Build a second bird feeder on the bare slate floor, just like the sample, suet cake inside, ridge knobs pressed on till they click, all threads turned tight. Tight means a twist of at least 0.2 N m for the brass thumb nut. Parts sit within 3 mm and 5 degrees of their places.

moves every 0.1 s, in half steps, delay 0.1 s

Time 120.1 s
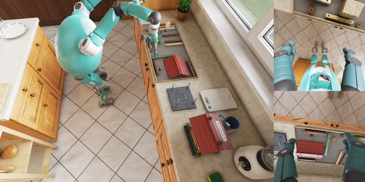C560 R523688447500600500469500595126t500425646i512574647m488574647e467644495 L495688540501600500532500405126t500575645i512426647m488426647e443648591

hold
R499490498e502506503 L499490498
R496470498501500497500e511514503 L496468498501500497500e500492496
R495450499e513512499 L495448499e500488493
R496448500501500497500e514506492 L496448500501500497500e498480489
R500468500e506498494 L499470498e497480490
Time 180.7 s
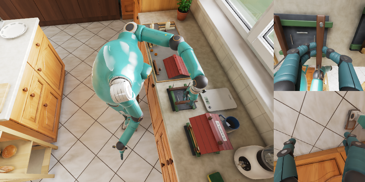C560 R464862300501600500509500600126t500425646i512574647m488574647e496752345 L580720357499600501512501401012t500515645i512486646m488486647e558659428

L498534501
L500516500
hold
hold
Lt500483493i500515494m500516493
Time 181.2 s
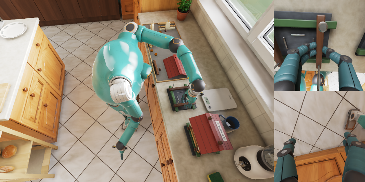C560 R464862300501600500509500600126t500425646i512574647m488574647e496752345 L580728357499600501512502401012t500515645i512486646m488486647e558663427

Lt500494498i500505498m500506498
Lt500501500i500499500m500499500
L500502500t500502500i500498500m500498500
Lt500503500i500497500m500497500
Lt500504500i500496500m500496500
Lt500506500i500494500m500493500
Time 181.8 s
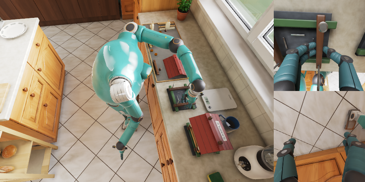C560 R464862300501600500509500600126t500425646i512574647m488574647e496752345 L580728357499600501512502401017t500518645i512483646m488484647e558663428

Lt500504500m500495500
hold
hold
L498496501
L499474505
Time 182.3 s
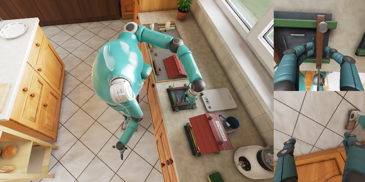C560 R464862300501600500509500600126t500425646i512574647m488574647e496752345 L580728357499600501512502401028t500523645i512478646m488478647e558663428

L500450516
L500444548
L499450586
L499462614
L500474627
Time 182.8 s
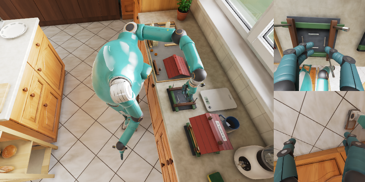C560 R464862300501600500509500600126t500425646i512574647m488574647e496752345 L580716370499600501512501401028t500523645i512478646m488478647e563656440

L502482631
L507486630
L514490631503500501500
L521494631e484490616
L527498630e477492611
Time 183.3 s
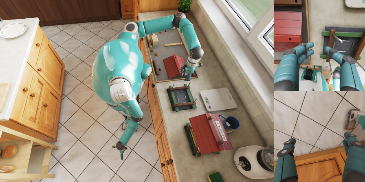C560 R464862300501600500509500600126t500425646i512574647m488574647e496752345 L582711406500600501512501401028t500523645i512478646m488478647e567651475

L529500629
L525502629503498501500
L522504629
L519508628
L517510629
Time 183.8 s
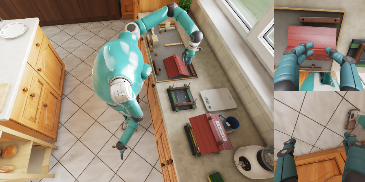C560 R464862300501600500509500600126t500425646i512574647m488574647e497753345 L590712441499600502513502401028t500523645i512478646m488478647e558651504

L514512631e442500575
L508514629503500501500
L496516628
L484522627
L470526624
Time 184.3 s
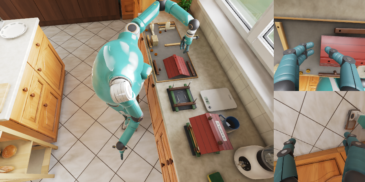C560 R464862300501600500509500600126t500425646i512574647m488574647e496752345 L592716476499600503513503401028t500523645i512478646m488478647e542652525

L458528619502500499500
L457526609
L460524598
L469520578
L478514554
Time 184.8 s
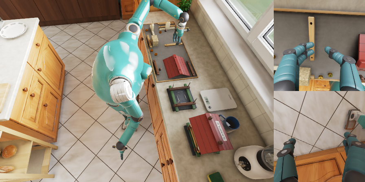C560 R464862300501600500509500600126t500425646i512574647m488574647e496752345 L582723506499600504513504401028t500523645i512478646m488478647e520652540

L488508528
L496502509
hold
hold
L504516500
L506532499502500499500
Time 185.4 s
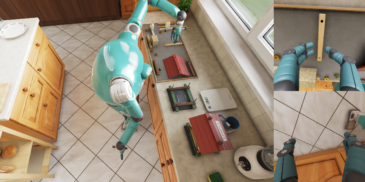C560 R464862300501600500509500600126t500425646i512574647m488574647e496752345 L580724511499600504513504401028t500523645i512478646m488478647e515651542

L506538499
L503532498
L500526500
L500518500
L500510500
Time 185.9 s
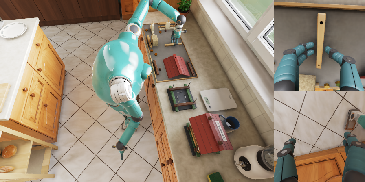C560 R464862300501600500509500600126t500425646i512574647m488574647e496752345 L581733511500600505513505401028t500523645i512478646m488478647e517654541

hold
hold
hold
Lt500496500i500504500m500506499
hold
Lt500496501m500505500
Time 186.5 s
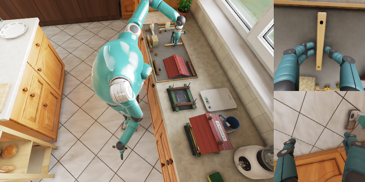C560 R464862300501600500509500600126t500425646i512574647m488574647e496752345 L581734511500600505513505401024t500521645i512479646m488480647e517654541

Lt500496500i500504500m500504500
Lt500495500i500504500m500504500
Lt500495500i500504500m500505500
Lt500500499i500504500m500501500
Lt500498499i500499500
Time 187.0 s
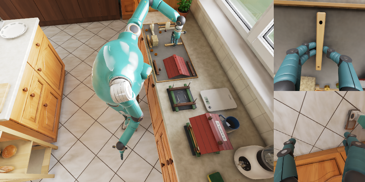C560 R464862300501600500509500600126t500425646i512574647m488574647e496752345 L581734511500600505513505401015t500517646i512484646m488485647e517654541

Lt500489496i500506498m500508497
Lt500479491i500513495m500515494
Lt500475487i500519492m500520491
Lm500521491
L501490497t500477488i500519492
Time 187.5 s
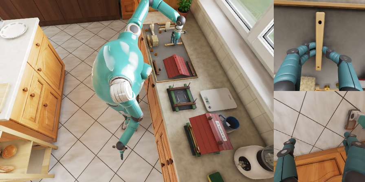C560 R464862300501600500509500600126t500425646i512574647m488574647e496752345 L581734511500600505513505401012t500514645i512485646m488485647e517654541

L503470494
L512454477500494500500e512486493
L522446450501482502500e535488484
L535444422501472502500
L542452401501464502500
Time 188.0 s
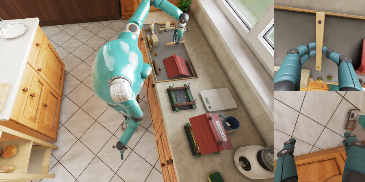C560 R464862300500600500509500600126t500425646i512574647m488574647e496752345 L584724504499600505522505403012t500514645i512485646m488485647e520652540

L545448390500458500500
L539456385500456500500
L528460382500458500500e577488437
L516462377500458500500
L506466376500456500500
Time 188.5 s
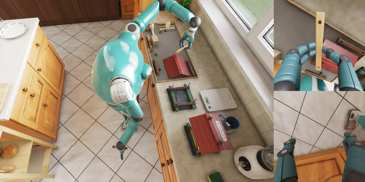C560 R464862300501600500509500600126t500425646i512574647m488574647e497753345 L593711473497600504557505418012t500514645i512485646m488485647e541651526

L499472375500456500500
L498474374500456500500
L500476373500456500500e551480410
L503478371500456500500
L506480371500458500500
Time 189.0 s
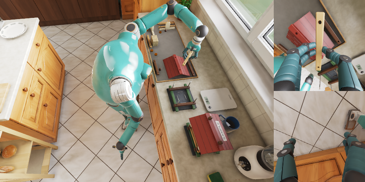C560 R464862300500600500509500600126t500425646i512574647m488574647e497753345 L593704438496600503585505448012t500514645i512485646m488485647e557647504

L507486373500458500500
L510490374499456498500
L513494372499456498500
L516500373500458500500t500478489i500520491m500521490
L516504377499460498500
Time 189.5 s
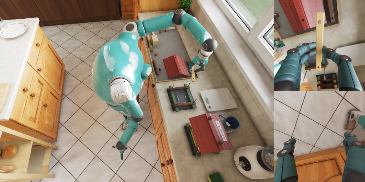C560 R464862300500600500509500600126t500425646i512574647m488574647e497753345 L595701403495600501599505486012t500514645i512485646m488485647e565645473

L515506387499462498500
L514504406499470498500
L512504430499480498500
L508502458499490498500
L503502482
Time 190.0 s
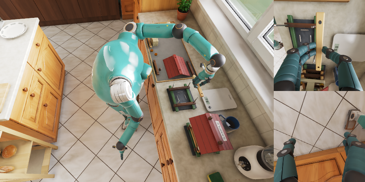C560 R464862300500600500509500600126t500425646i512574647m488574647e497753345 L598702378495600500599505513012t500514645i512485646m488485646e563648443

hold
hold
hold
hold
L489504497499500503500
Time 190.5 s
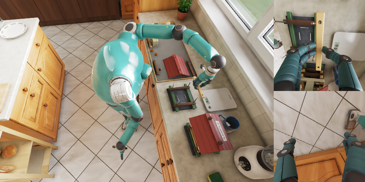C560 R464862300501600500509500600126t500425646i512574647m488574647e497753345 L598702376495600500599505513012t500514645i512485646m488485646e562649440

L476506495500502504500
L474506495500502504500
L481506495500502504500
L489506497
L496506498
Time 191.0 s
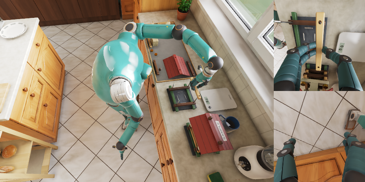C560 R464862300501600500509500600126t500425646i512574647m488574647e497753345 L593704375492600500599508512012t500514645i512485646m488485646e562649441

L500506500
L500508500
L500510500
L500510500
hold
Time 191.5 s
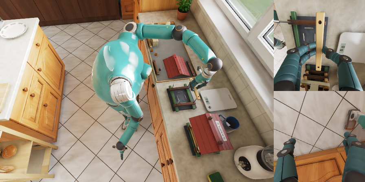C560 R464862300501600500509500600126t500425646i512574647m488574647e497753345 L593706375492600500599508512012t500514645i512485646m488485646e562650441

hold
hold
L498524501
L498550501
L500564500
L499564498498500501500
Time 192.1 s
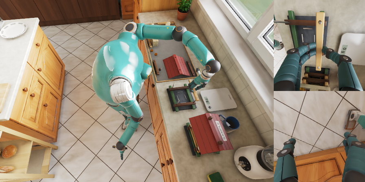C560 R464862300501600500509500600126t500425646i512574647m488574647e497753345 L593712375492600500599508512012t500514645i512485646m488485646e563653442

L500556500
L500540500
L500520500
hold
Lt500479490m500521490
